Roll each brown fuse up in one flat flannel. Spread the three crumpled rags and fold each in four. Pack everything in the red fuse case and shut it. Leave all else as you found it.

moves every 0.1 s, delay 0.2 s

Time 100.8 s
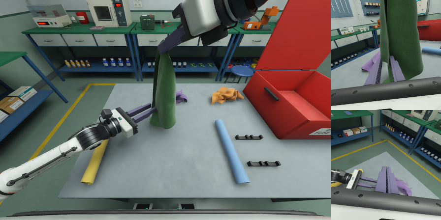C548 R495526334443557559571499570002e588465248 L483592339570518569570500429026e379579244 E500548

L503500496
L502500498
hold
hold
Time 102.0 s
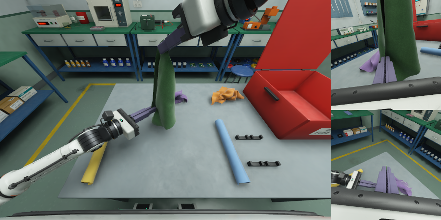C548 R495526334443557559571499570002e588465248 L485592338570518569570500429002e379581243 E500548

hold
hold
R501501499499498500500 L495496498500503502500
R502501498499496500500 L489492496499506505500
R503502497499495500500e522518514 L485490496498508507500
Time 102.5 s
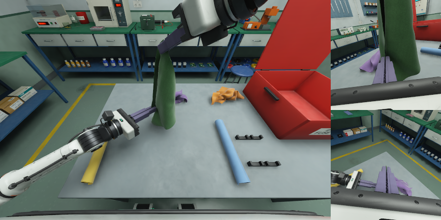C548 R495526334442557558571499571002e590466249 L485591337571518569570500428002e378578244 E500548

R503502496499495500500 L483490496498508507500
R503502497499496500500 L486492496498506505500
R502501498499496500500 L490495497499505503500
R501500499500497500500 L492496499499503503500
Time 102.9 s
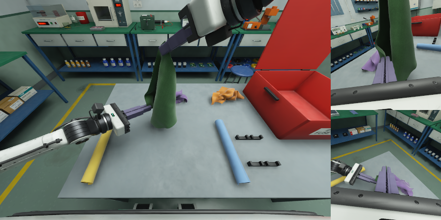C548 R496527333439558553566500575002e598473254 L478587336575526561562505421002e368556250 E500548

R501501499500498500500 L495496499499503503500
R501500498500498500500e507508504 L498495496499505503500
R501500498500498500500e508509505 L493496498499504503500
R502501499500498501500 L493496500499502503500
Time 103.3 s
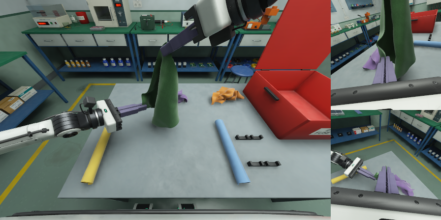C548 R497527332436559550562501578002e601476256 L475585335577530556557506418002e366543253 E500548

R501501498500497501500 L496495498499503502500
R501501498499497500500 L494496497499504503500
R501501499 L489495500499502504500
R501501498500498500500 L490495500499502504500e503474500
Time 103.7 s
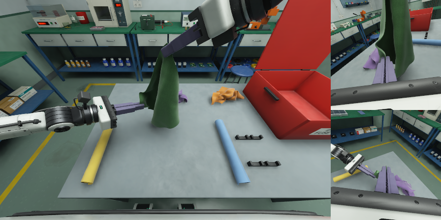C548 R498528332434558548559501580002e604480258 L472583334579533552553506415002e366528256 E500548

R501501498500497500500 L492495498499503503500e502482498
R502501498500497500500 L493495497499504503500e500487496
R502501498500497500500e507509505 L493494497498504504500e499491494
R501501497500497500500 L491494497498504505500e497494491
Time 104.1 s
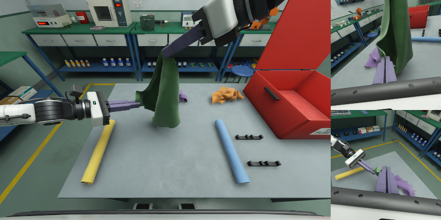C548 R498528331433559545557501582002e606482259 L468580334579538548549508413002e367519255 E500548

R502501498500496500500 L491494497498504504500e497497491
R502502496500495500500 L490492496498504505500e498496492
R502503494499494500500 L488488494497506507500e498494491
R502504492499493500500 L486485492497507509500e498491489
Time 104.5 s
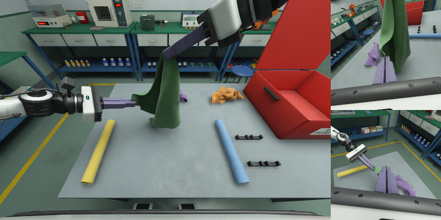C548 R499528330430559542552501585002e609487261 L464577332579544542543509410002e366517251 E500548

R502504490500492501500 L485482490497507511500e499492490
R502505489500491501500 L485480488497507511500e498493489
R502505488500491501500 L485478486496507511500e499495492
R502506487500491501500 L485477486496508511500e499497495
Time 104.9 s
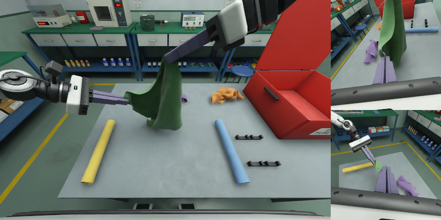C548 R500530326426558533542502591002e613494262 L458570328576557533533511406002e365514246 E500548

R503506486500490501500 L486477485496508511500e500498499
R503506486500490501500 L487477484496508511500e501497501
R502506486500491501500 L488477484496507511500e503495504
R501506486500491501500 L489476484496507511500e503494506
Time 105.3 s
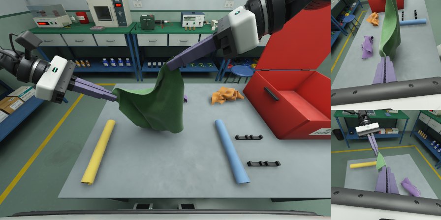C548 R501533320421557523529502596002e617501263 L451560322568570522521510403002e365513245 E500548

R502507486501491501500 L489477484496507510500e504491506
R502506487501491501500 L490478484496507510500
R502505488500492502500 L491479484496506509500
R502505489500493502500 L491480486496506508500
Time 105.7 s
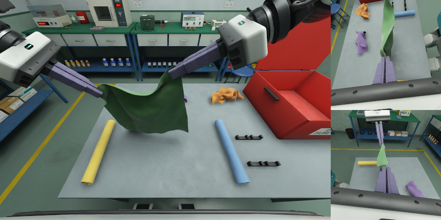C548 R502536314418556513516501599002e619506263 L445550315557581512511507401002e366509247 E500548

R501505489501493501500 L492483488496505508500
R501504490501493501500 L493485489496504507500
R501504492500494501500 L494487491497503506500
R501503494500496501500 L495490493498503504500
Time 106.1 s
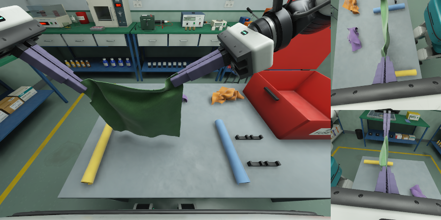C548 R502538309416554504505500600002e621510264 L442542310547588504503503400002e369503248 E500548

hold
hold
hold
L500500500
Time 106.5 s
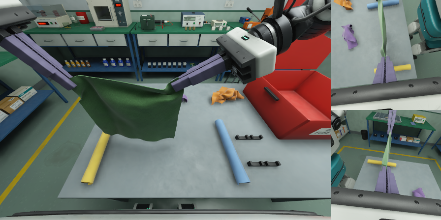C548 R503539307415553500500500600002e621511264 L440538307542591500500500400002e370501249 E500548

hold
hold
hold
hold
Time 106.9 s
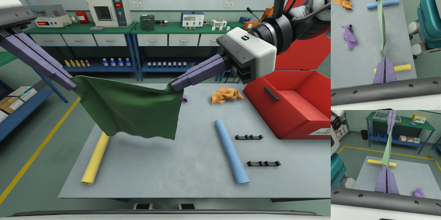C548 R503539307415553500500500600002e621511264 L440539307542591500500500400002e370501249 E500548

hold
hold
hold
hold
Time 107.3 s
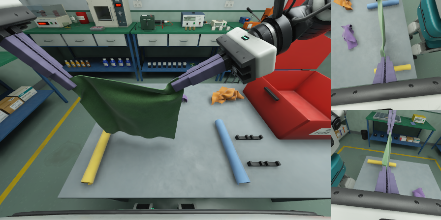C548 R503539307415553500500500600002e621511264 L440539307542591500500500400002e370501249 E500548

hold
hold
hold
hold
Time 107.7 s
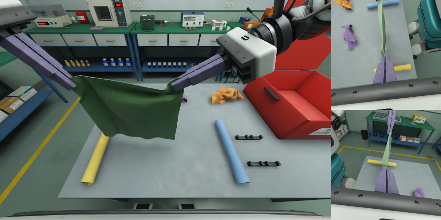C548 R503539307415553500500500600002e621511264 L440539307543591500500500400002e370501249 E500548

hold
hold
hold
R501502491499498501500 L499502491498501503500
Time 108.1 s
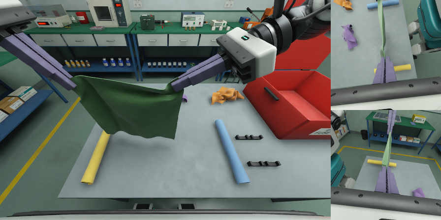C548 R503539307415553500500500600002e621511264 L440539307543591500500500400002e370501249 E500548

R502504481498497503500 L499504481496502505500
R503504474498496504500 L500504475495502506500
R503504471497495504500 L499504472494502507500e501494495
R503505471497494504500 L498505471494502507500
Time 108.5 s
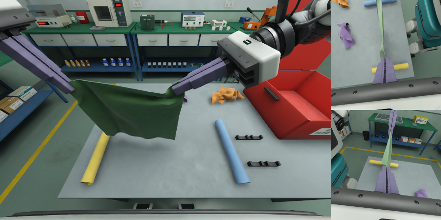C548 R503540302414550497498502600002e624515261 L440540302538592496498497400002e370501248 E500548

R502506473497494504500 L499506472494502507500
R502507477498496503500 L499507477495502505500
R501508482499497502500 L500508483497501503500
R501510488499498501500 L500510488
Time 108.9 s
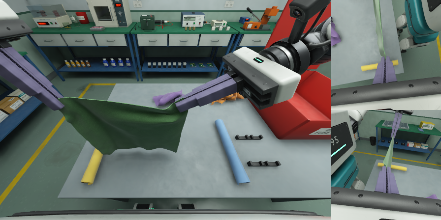C548 R504542289411545488490505599002e627520256 L439542290528595488496488401002e370499246 E500548

R500513492 L500513492
R500515495e502502497 L499515495e495512500
R500516498e501502498 L500515498e496511502
R500514504e500502502 L500513505500500500500
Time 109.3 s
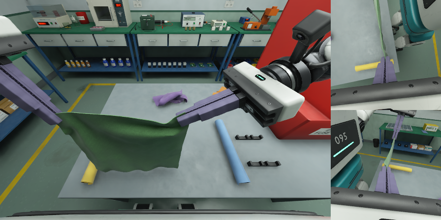C548 R505547284411543486488506599002e628522254 L439547285526596486496487401002e368503245 E500548

R500512511 L500512511
R500512518 L500512517
R500513522 L500512522
R501515524 L500514524
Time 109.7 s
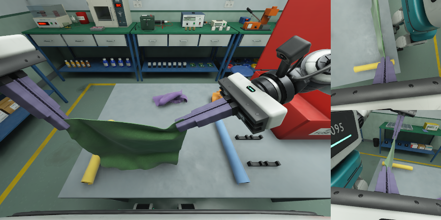C548 R505553287411543486488506599002e627523257 L439553288526596486496486401002e368505248 E500548

R501517524 L500518524
R500521525 L500522525
R499524526 L500525526
R500526528 L500527528e509500517
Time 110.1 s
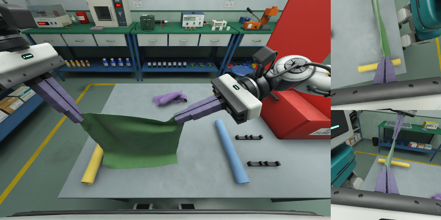C548 R505560298411543486487506599002e624526263 L439560298526595485496486401002e371504255 E500548

R501527529e489508517 L500528529e510500518
R501527529e488507517 L500528529
R500527530 L500529529
R500528531 L500530531
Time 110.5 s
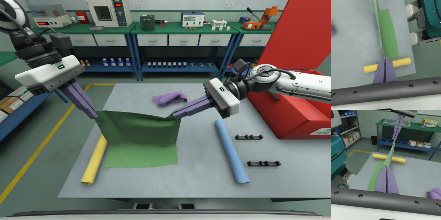C548 R505571310411543486487506599002e619530271 L439572311526595485496486401002e375505263 E500548

R500530533 L500530533
R500531535 L500531535
R500532535 L500532536e519511527
R500532535 L500533535e521512527
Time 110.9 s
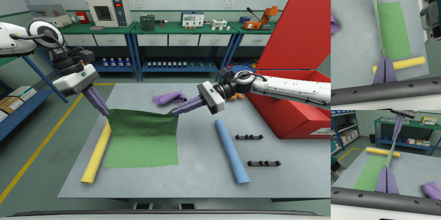C548 R505584324411543486487507599002e611537280 L439585325526595485496486401002e382509274 E500548

R500531535 L500532534
R500528532 L500529531
R500525529 L500525529
R500522526501502499500 L500522526502500500500
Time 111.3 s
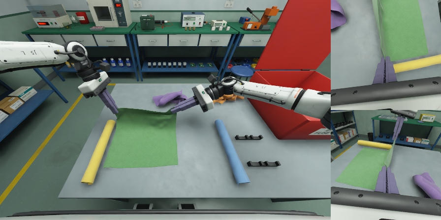C548 R505599340411543485487507599002e599546288 L439600340526595485496486401002e392517286 E500548

R500521523502504499500 L501520524504499500500
R500519522503506500500 L501519522506498500500
R500517521504507500500 L500518520507498500500
R500516519504508500500 L499516518508498500500
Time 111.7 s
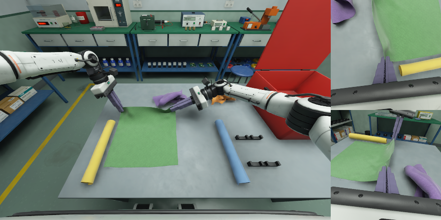C548 R505608351411544489491505599002e589553292 L439610351526596489497489401002e398524291 E500548

R500514517504508500500 L500514516509498500500
R501512514503507500500 L500512513508498500500
R500509511502505499500 L500509511506498500500
R500507506501503499500 L500507506
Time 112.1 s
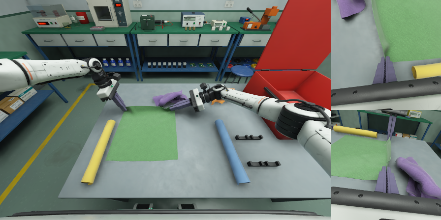C548 R505615359410543502502499600002e587557291 L439617359526596501499501400002e398527291 E500548

L500503502
R501501501
hold
hold
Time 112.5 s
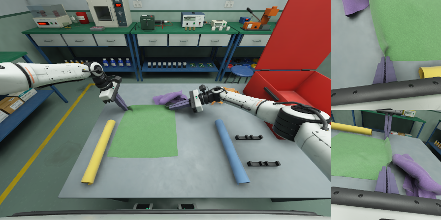C548 R505617361410544505505498600002e587558291 L439619361526596505501505400002e398528292 E500548

R500493494 L500493494
R500484487 L500484487
R500476481e528481492 L500478482e485478487
R500475479e527480491 L499476480
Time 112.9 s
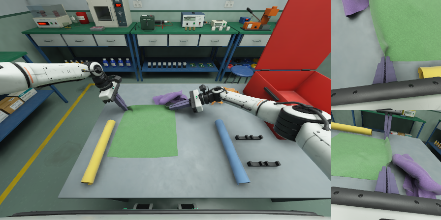C548 R505615359410544506505498600002e592555289 L439617359526596505501505400002e395525289 E500548

R500476479e524483490 L499476479
R500478478e521484490 L500478478
R500481478501499500500 L500479479
R500483479 L499481479500500499500
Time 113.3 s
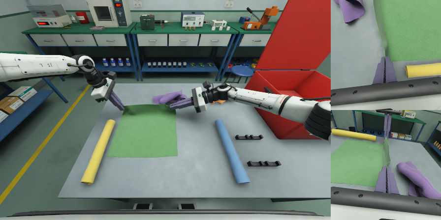C548 R505604350411544506506498600002e603547285 L439606350526596505501505400002e388516282 E500548

R500485479502499500500 L498482478501501498500e480499480
R500485478503498499500 L497482478502501498500e478502477
R500486478504498498500 L497484478502501497500
R501489478504498498500 L498486478502501496500
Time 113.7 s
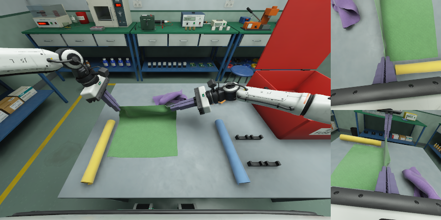C548 R505597340411545506505495600002e610541280 L438598340528596507500507400002e379514273 E500548

R501493478504497499500 L498490478502501497500
R500495478504497499500 L498494478502501497500
R500499478505498499500 L499499478503501497500
R500503478506499499500 L499503478504501497500
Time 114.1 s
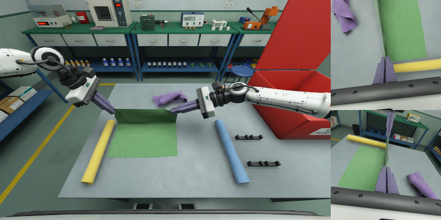C548 R505592331412546506501488599002e616538275 L438592331532594510500511401002e372515263 E500548

R501506477506500499500 L500508477505501497500
R501509477506500499500 L500511477505501497500
R500511477507500498500 L500512477506500497500
R500512478507501498500 L500514478506500497500
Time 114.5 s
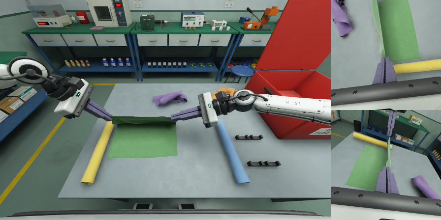C548 R505594321412547510500480598002e620538269 L437595321537592516499518402002e365521251 E500548

R500512479506501499500 L500515479506501497500
R501513481506500499500 L500515480505501498500
R501514482505500499500 L500516481504500499500
R500515482505500500500 L499517482504500500500
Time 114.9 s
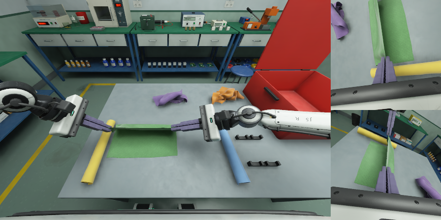C548 R505599311413547516501470595002e623538265 L437601311541588524499527404002e361529238 E500548

R500518482504500500500 L499519483504500500500
R500520483504500500500 L500520483503500500500
R500521484504500500500 L500520484503500500500
R501520486504500500500 L500518486503500500500
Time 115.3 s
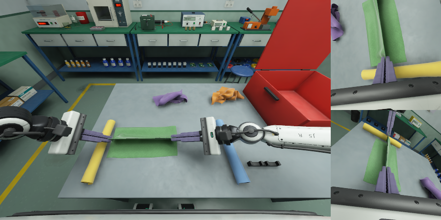C548 R505606303414546519501463593002e625543262 L437609303541586530499533406002e359534229 E500548

R501517489 L500516488503500500500e499501490
R501513491502500500500 L500512490e499499494
R501507495 L500507494e499499497
Le500501499
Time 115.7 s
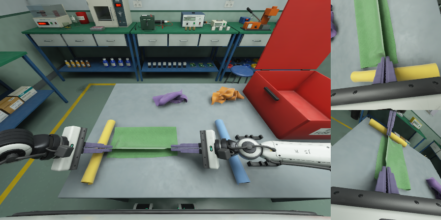C548 R505615297413545521501459591002e625550258 L437617297541585533500537407002e359535224 E500548

hold
R500501500
hold
R500500500 L500500500501500500500
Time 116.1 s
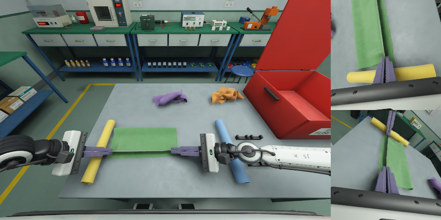C548 R505615297413545522501458591002e625550258 L437617296541585533500537407002e359535224 E500548

R500500500500500500514 L500500500501500500514
R500500498 L500500498
R501500496500500500528 L500500496500500500528
R500500494 L500500494
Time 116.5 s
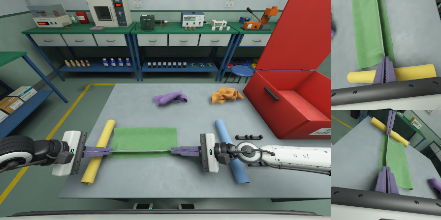C548 R505616296413545522501458591004e625550258 L437617296541584534499538407002e359535223 E500548

R500500493 L499499493499500500500
R504496493 L497495493497500500500
R509493492 L495491494495500500500
R514490491 L494484494491500499500
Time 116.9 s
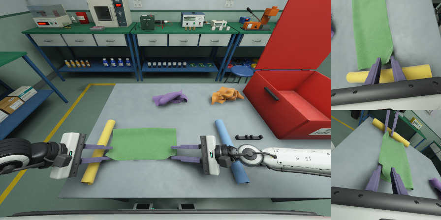C548 R505615294413545522501458591030e626549256 L437617294541585533500536407030e359536220 E500548

R517487491 L492479493488500499500
R517487492 L492479494489500499500
R514490493 L494483495491500499500
R507494496 L497491497495500499500
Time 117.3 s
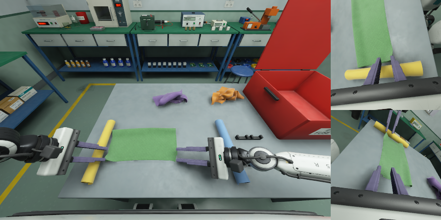C548 R512611290414545522501458591030e631545245 L434609291542588521500523403030e360536219 E500548

hold
hold
R500500500
hold
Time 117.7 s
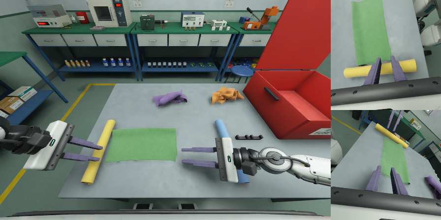C548 R515609288413545522501458591030e632544242 L433606290543589516500517401030e360535219 E500548

R501500501 L500499501
R506496503499500500500 L503497503498497501500
R512493505498501500500 L507495505496495501500
R517490508497502501500 L511493506494493501500
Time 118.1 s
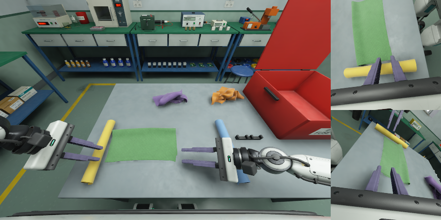C548 R515608289413545522501458591030e632544241 L433606290543589516501517401030e359535221 E500548

R520489509497502501500 L512491507493492502500
R520488510497502501500 L512491507493491502500
R519488510496502501500 L513492508494490502500
R517491510496502501500 L514494508494490502500
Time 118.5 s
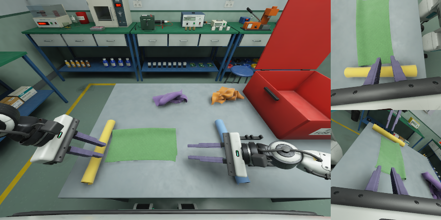C548 R523604292414545522503462592030e634539235 L438602293539591512511508401030e360532233 E500548

R514493512496502501500 L515496507494490502500
R510495514497502501500 L517498507494489503500
R507496515497502501500 L518500507494488503500
R506497516496502501500 L521501506495487502500
